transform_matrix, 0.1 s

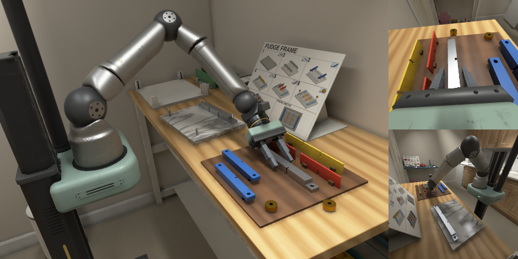R 514 -258 30, -1 -82 -58, -100 2 0, 42. Camera 32 -884 513, 31 85 -42, 91 -39 -12
matrix: -0.008 -1.000 -0.014 0.514 -0.579 0.016 -0.815 -0.258 0.815 0.002 -0.579 0.030; gripper: 0.042

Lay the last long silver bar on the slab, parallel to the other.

matrix: -0.007 -1.000 -0.015 0.514 -0.573 0.016 -0.819 -0.258 0.819 0.003 -0.573 0.029; gripper: 0.002
